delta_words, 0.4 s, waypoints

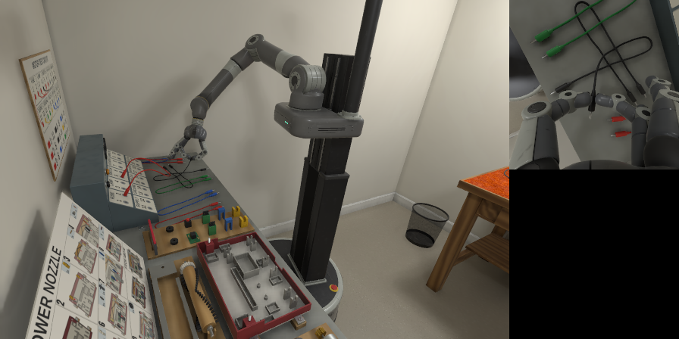R -289 551 1254, -13 92 -36, -99 -15 -2, 4, tips 0 -16 158, 30 96 175, 0 12 160, -30 97 175. Base. Camera 609, 3 43 90, 100 -6 0

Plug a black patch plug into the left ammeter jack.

R left 6 down 12 tipaway 14 ccw 9 tipleft 4 close 4t500505498i500499501m500492495r500498501 B500500500
